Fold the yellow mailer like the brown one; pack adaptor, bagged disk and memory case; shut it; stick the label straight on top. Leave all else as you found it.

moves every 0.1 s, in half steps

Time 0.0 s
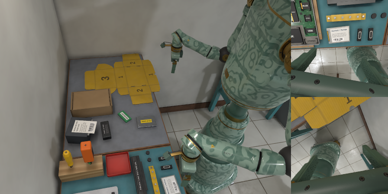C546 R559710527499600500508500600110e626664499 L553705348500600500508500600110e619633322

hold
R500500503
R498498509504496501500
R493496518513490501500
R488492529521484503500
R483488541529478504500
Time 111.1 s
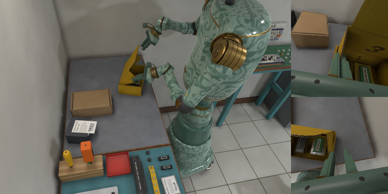C546 R507694555446584501476483596022e598671586 L496712495411545509508497600002e561683420

R469472505515466489500
R466472502515466489505
R466472502516466490500
R466472499516464490512
R467472498516466490500
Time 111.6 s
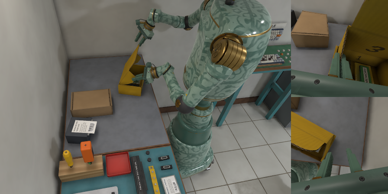C546 R500688556453589499449474582034e583664590 L496712495411545509508497600002e561683420

R467472492516466490508
R469474486515466492500
R472474481515466492507
R476478473516466490500
R478482467516466490508
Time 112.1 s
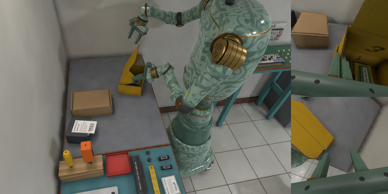C546 R491680552463593499422469554049e568658588 L496712495411545509508497600002e561683420

R482484463515466492500
R487488460515466492506e456490472
R490492460516466490500e457490470
R490494457515468492500e458490469
R490496451512474492500e461490466
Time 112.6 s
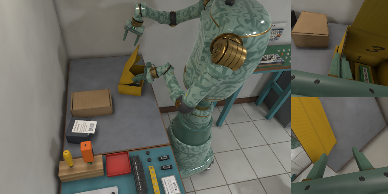C546 R487677541470596503407471523063e556655580 L496712495411545509508497600002e561683420

R489498445508480494500
R491500447504490498500
R493504454
R498504472
hold
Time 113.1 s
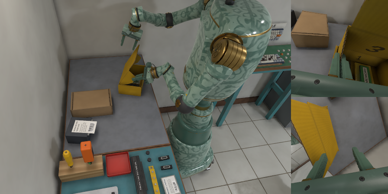C546 R485678529473596504405472513063e549654572 L496712495411545509508497600002e561683420

hold
hold
hold
R518508497500498500500
R536518495
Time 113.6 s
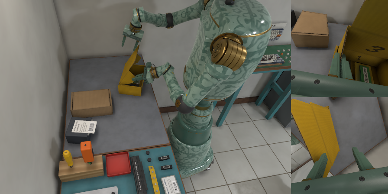C546 R488679529472596504405472512063e550654573 L496712495411545509508497600002e561683420

R541522496
R532520496e522518508
R528522498e521520503
R525526498
R521532497 L497498500498500499500
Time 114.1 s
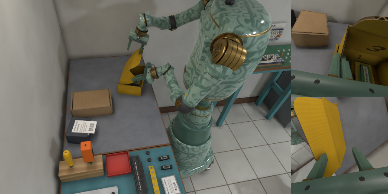C546 R495685528472596504405472512062e556659575 L496713495411545509509498600003e561683420

R518536497
R511536499
R506538500 L498498499
R500536500
R494532500
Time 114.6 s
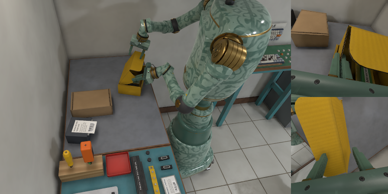C546 R496694528473596504405472512063e560663575 L496713495412546509509498600002e561683420

R492528501
R490524502 L500498500500498500513
R493516502
hold
hold
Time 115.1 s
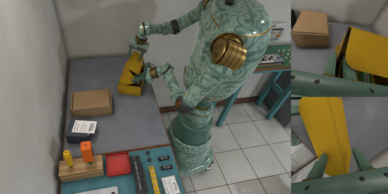C546 R495697528473596504405473512063e561665573 L495713495412546509508498600016e561683420

L503500500
L514494499
L528486498
L545476497
R500504500 L555472489
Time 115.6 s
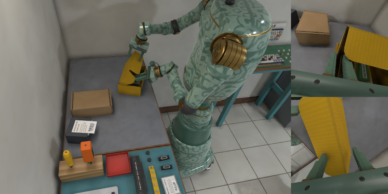C546 R495697528473596504405473512063e561665573 L502709494412546509509497600015e565685419

R506514500 L545476460
R513526498 L529482430497502503503e519502429
R518536497 L514484420486504504500e505494422
R518540497 L503488423475508505503e494490431
R518544497 L491490431468510506500e486486440
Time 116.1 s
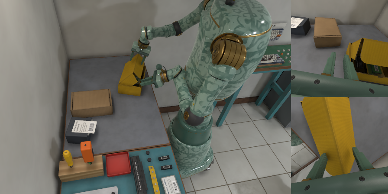C546 R499705527473596504405473512063e565668574 L508705477411545508513510599019e570685403

R517546499500500503500 L480490435464510508500e479482445
R514540499502500513500 L475492438464510508500e477478448
R511534499503500521500 L472496438465510507500e475474449
R508530499503500521500 L472498438467510508500e475472449
R504526498502498515500 L472502438467510508503e475470449
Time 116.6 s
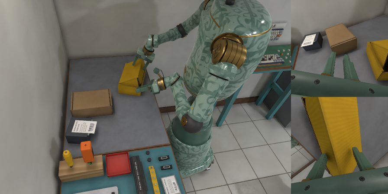C546 R503714527462592505408461512063e574672575 L502704461408540503521541589019e564678389

R500516500 L472506438465510507500
R497506500499500504500 L472508438465510507504
L475512438465510507500
L476516439465510507505
L475516438465510507500e482462460
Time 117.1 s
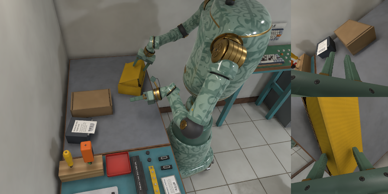C546 R503715527460591505409459511063e576672576 L495707444406534500525569568024e559670376

L476518439465512507500
L476516439465512507500
L477518438465510507500
L477518438465510507500
L476516442467510508503
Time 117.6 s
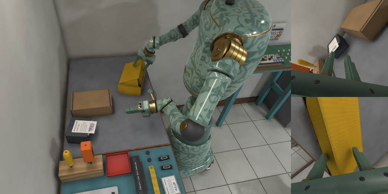C546 R503715527460591505409459511063e576672576 L489712428404528500526588540024e556661367

L473518442465510507500e487472481
Re502506494 L468518445465510507500
L458520450465510507500
L453522459466510505500
L441522470472510505500
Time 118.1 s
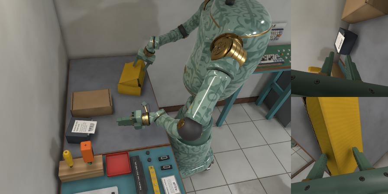C546 R503715527460591505409459511063e576673575 L478717415402522501522597508027e553656365

L433524479478508504504
R497502500 L430524489487504502500
L430524498
L441518501e468506536
L456514502
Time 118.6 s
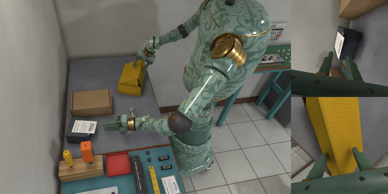C546 R503715527460591505409459511063e576673575 L461723413402520502520598500031e545658373

L476506503
L493502502498500499500
hold
hold
R497510500500502500500
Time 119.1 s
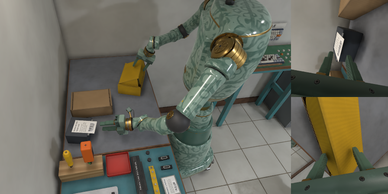C546 R503715527460591505409459511063e576673575 L459724413402521502521598499031e543658375

R497520503
R499524502500502497500
R504524501500502494510
R515518498498500487500
R527512497497500482500
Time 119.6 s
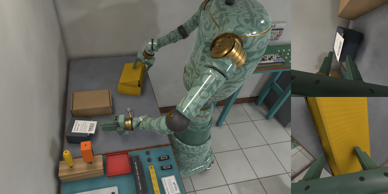C546 R505720527466594505407466513074e576673574 L459724413402521502521598499031e543658375

R531510495497500479500
R531516495497500473500
R522516496495498469500
R515514498497500470496
R511512499498500475500
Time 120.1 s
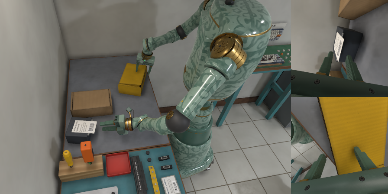C546 R510724526489599502402489514071e573673572 L459724413402521502521598499031e543658375

R508514499497500479500
R504512498498500487500
R503512500
hold
hold
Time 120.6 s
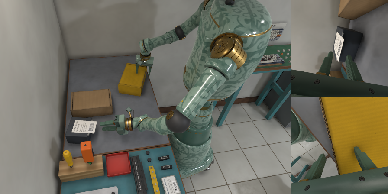C546 R511726526496600501401496514071e571673570 L459724413402521502521598499031e543658375

L475506502
L449510503
L445510502
L459508501
L480504501
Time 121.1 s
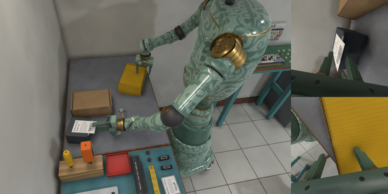C546 R511726526496600501401496514071e571673570 L449726414402521502521598499031e539660382

hold
hold
L498498499500500500468
hold
hold
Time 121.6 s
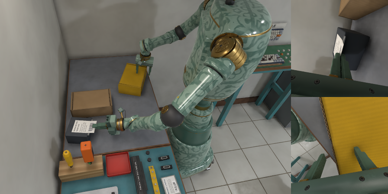C546 R511726526496600501401496514071e571673570 L448725414402520502520598499000e539660382

R500504500 L503504500
R500504500 L503504500
L503496500
L504482501
L514462502
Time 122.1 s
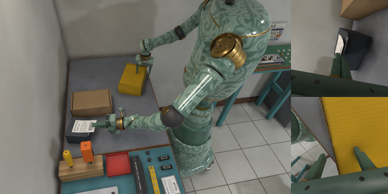C546 R511726526496600501401496514070e571673570 L449723414402521502521598500000e539658381

L526450501e507468453
L528450498e508468454
L531456498
L533458499
L531462501
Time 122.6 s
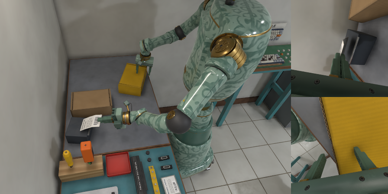C546 R511726526496600501401496514070e571673570 L457711413402521502521598499000e542651369

L518476500
hold
hold
hold
R498482506498504499496 L513490522500516500500
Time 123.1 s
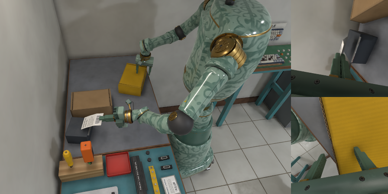C546 R511726526496600501401496514070e571673570 L459709414402521503521598499000e543650367

R495462512498510499500 L526480544500532500500
R494460516499522502497 L531476553500538500500
R494472516499534502497 L532480557500540500500e498472485
R493480518497538500500 L530486560500540500500e492474491
R491484519497538500500 L527490558500540500500
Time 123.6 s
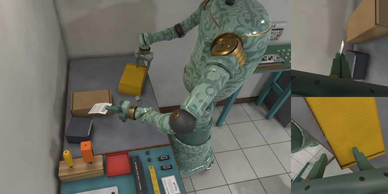C546 R509718530495600500408496538063e570671573 L466704429409521536519598492000e544643363

R493486520499538502500 L525496562500540500500
R492486522499538502496 L524496564500540500500
R492488522499538502500 L524498564500540500500
R492490522497538503500 L523498562500540500500
R493492520496538502500 L521498564500540500500e471488518
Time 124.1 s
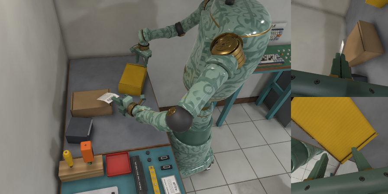C546 R507715536493600500427495568059e570669576 L472703445428520566515598486000e540641364

R492492522497538500497 L523498565500540500500
R490492523499538502500e503500503 L523498562500540500500
R490492523499538502500e506500502 L524500564498542499500
R493492523499538502500 L524498564500540500500
R493492523499538502496 L524498564500540500500
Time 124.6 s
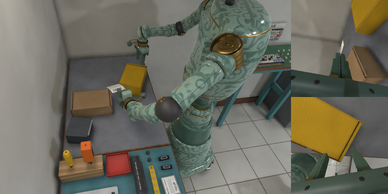C546 R505713542492600500456496589052e571669577 L479703462456520588509598482000e531638372

R493494523497538503500 L523498562500540500500
R493494523497538503500 L521498564498540499500
R493494523499538502500 L523498565498540499500
R492496525497538500497 L524498564500540500500
R493496523497538500500 L523498562500538500500e475506566
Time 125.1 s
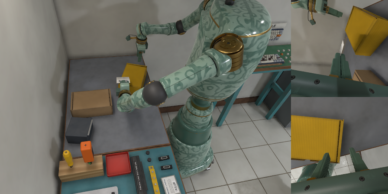C546 R502712548491600501489498599049e572668579 L484703479491521597501598479000e520635388

R493494523497538503500 L523500562500538500500e481514568
R493494523497538503500 L523504565500538500500e483516578
R494498522499536502500 L525506572498534499500
R497498516500522500500 L527508585498520499500
R499500502500508500497 L531514596
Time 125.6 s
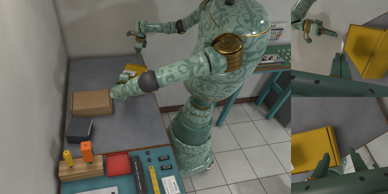C546 R501711553490599502517500599048e572668581 L491705499517521596496598479000e515639408

R495502469500500500497 L532528594
R492506440 L527542579
R486510422e475518446 L514558544
R486514416 L504566511
R488514423 L500556494
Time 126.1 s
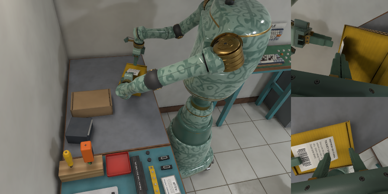C546 R498713536491600502517500599046e567671571 L495718512517521596496598479000e522651426

R490514433 L501540496
R492510448499500502500 L500520497
R495508464
R499504480
hold
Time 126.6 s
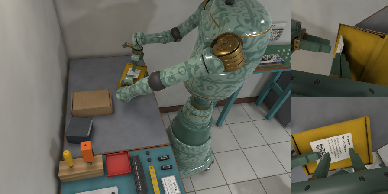C546 R496716526490599502517500599046e563672562 L495722511517521596496598479000e527657430

hold
hold
R499518504
R496534507
R498540509
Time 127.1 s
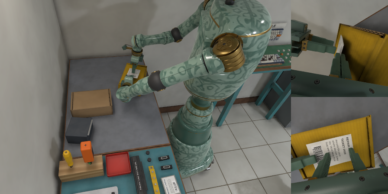C546 R496721527490599502517500599046e564673562 L495722511517521596496598479000e527657430

R498536506
R500530503
R502524504 L502496501
R502522504
L502492501504502498511
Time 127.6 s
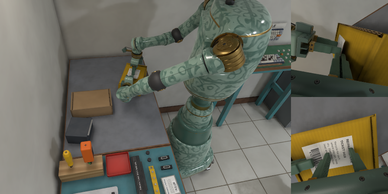C546 R495725527490599500517502599046e565673562 L495723511516523596496597478002e527657430

hold
hold
hold
L500500497
L498496490
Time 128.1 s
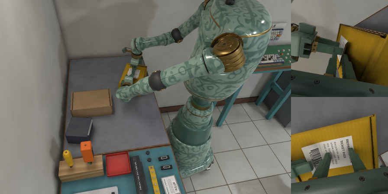C546 R495725527490599502517500599045e565673561 L495721511517521596496598480013e527657431

L497494479
L494490458
R503510503 L493484435
R503502503 L493474417500500500500
R502492501 L497466410500500500524
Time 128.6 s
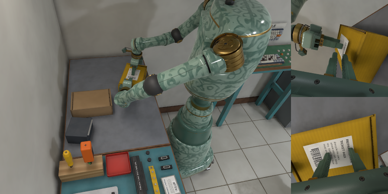C546 R495725527490599502517500599046e565673561 L493717496516521596496598479015e521651416

R499490483 L504458408
R495492466 L509454410500502500529
R497506473 L510456419
R498518490 L508462430501502498511
R502516501 L506468447
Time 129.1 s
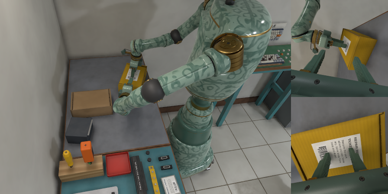C546 R495725522490599502517500599046e563673558 L495706474516521596497598480070e518637394

R502510501 L504478461
R502502501 L500490479500500500500
R501492498
R499490483
R496492468
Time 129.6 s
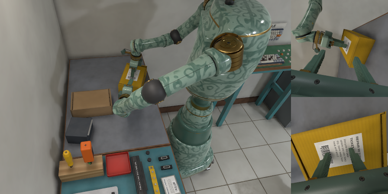C546 R494724520490599502517500599046e562673557 L495704471516521596497598479070e519634389

R497508473 L503500500
R498518490
R500516500
R502508501
R503486508
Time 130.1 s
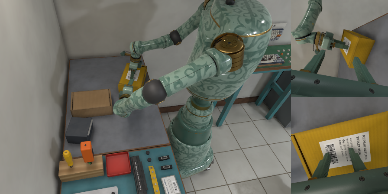C546 R494725518490599502517500599046e561673555 L496704471516521596497598480070e519634389

R508462518500500500505
R517442539
R527442558500500500515
R532452573
R532462581500500500514
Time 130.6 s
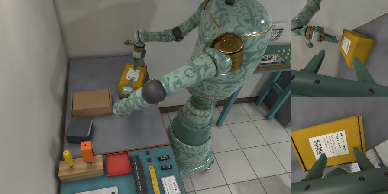C546 R500712531489599502517500599079e566673565 L495704471516521596497598480070e519634389

R533468584
R534472583501500498510
R532476573
R527478563
R519482548
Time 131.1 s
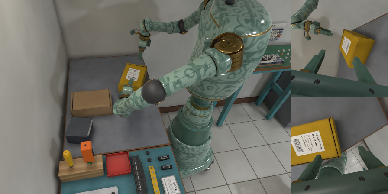C546 R507705551489599502517500599090e575668581 L495704471516521596497598480070e519634389

R515488534
R510494519
hold
hold
hold
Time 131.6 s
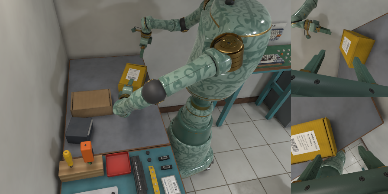C546 R509704554490599502517500599090e578666585 L495704471516521596497598480070e519634389

hold
hold
hold
hold
hold
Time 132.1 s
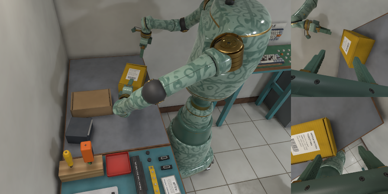C546 R509704554490599502517499599090e578666585 L495704471516521596497598480070e519634389

done
